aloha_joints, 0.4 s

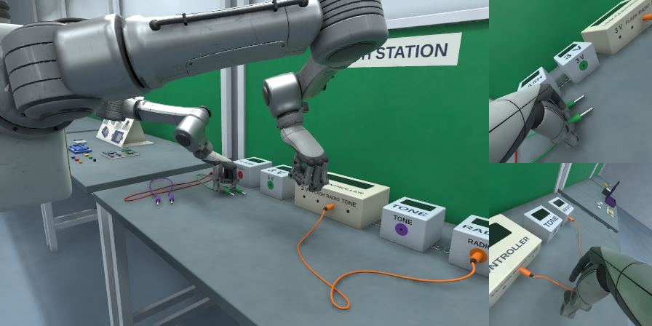R joints 92 58 -95 95 -95 92 -32, 597 -247 119, 6 21 -98, -3 -98 -21, 9, tips 17 33 122, 18 69 124, 6 47 80, -11 43 71. L joints 63 49 -68 103 -136 65 -113, 620 98 7, -1 -6 -100, -99 14 1, 0, tips 18 -41 121, 19 -64 122, 7 -47 75, -11 -43 67. Torso joints 670. Base. Camera -13 -731 376, 63 73 -25, 76 -65 0
[1.091, 0.849, -1.184, 1.795, -2.377, 1.136, -1.976, 0.00, 0.018, -0.041, 0.121, 0.019, -0.064, 0.122, 0.007, -0.047, 0.075, -0.011, -0.043, 0.067, 1.603, 1.016, -1.654, 1.664, -1.660, 1.600, -0.561, 0.09, 0.017, 0.033, 0.122, 0.018, 0.069, 0.124, 0.006, 0.047, 0.080, -0.011, 0.043, 0.071, 0.670, 0.000, 0.000, 0.000]

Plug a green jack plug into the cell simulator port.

[1.187, 0.791, -1.139, 1.679, -2.132, 1.363, -1.906, 0.00, 0.023, -0.075, 0.101, 0.027, -0.031, 0.098, 0.007, -0.047, 0.071, -0.011, -0.045, 0.062, 1.603, 1.016, -1.654, 1.663, -1.660, 1.600, -0.562, 0.09, 0.017, 0.033, 0.122, 0.018, 0.068, 0.123, 0.006, 0.047, 0.080, -0.011, 0.043, 0.070, 0.670, 0.000, 0.000, 0.000]
